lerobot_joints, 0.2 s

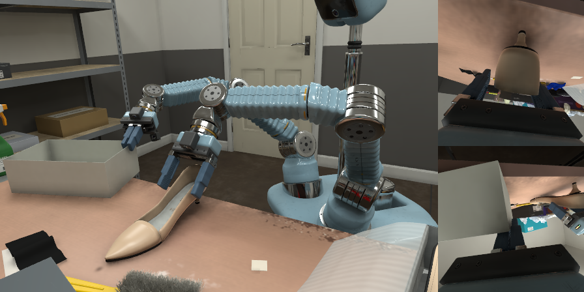R joints -14 43 7 55 36 49 -70, 699 75 98, 37 84 -39, -92 40 -1, 7. L joints 38 23 68 94 95 -82 -96, 587 319 65, 52 51 -69, -70 71 0, 82. Torso joints 239. Camera 633 965 370, -20 -93 -32, -97 22 -5
{"right_j1.pos": -14.1, "right_j2.pos": 43.5, "right_j3.pos": 6.9, "right_j4.pos": 55.3, "right_j5.pos": 36.2, "right_j6.pos": 48.5, "right_j7.pos": -70.5, "right_grip.pos": 7, "left_j1.pos": 38.1, "left_j2.pos": 23.0, "left_j3.pos": 68.0, "left_j4.pos": 94.5, "left_j5.pos": 95.0, "left_j6.pos": -81.6, "left_j7.pos": -96.2, "left_grip.pos": 87, "t1.pos": 239.0}

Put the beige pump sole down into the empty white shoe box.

{"right_j1.pos": -14.3, "right_j2.pos": 42.3, "right_j3.pos": 7.2, "right_j4.pos": 57.5, "right_j5.pos": 36.3, "right_j6.pos": 47.6, "right_j7.pos": -70.8, "right_grip.pos": 0, "left_j1.pos": 38.4, "left_j2.pos": 23.9, "left_j3.pos": 67.3, "left_j4.pos": 94.6, "left_j5.pos": 94.1, "left_j6.pos": -80.6, "left_j7.pos": -95.9, "left_grip.pos": 87, "t1.pos": 239.0}
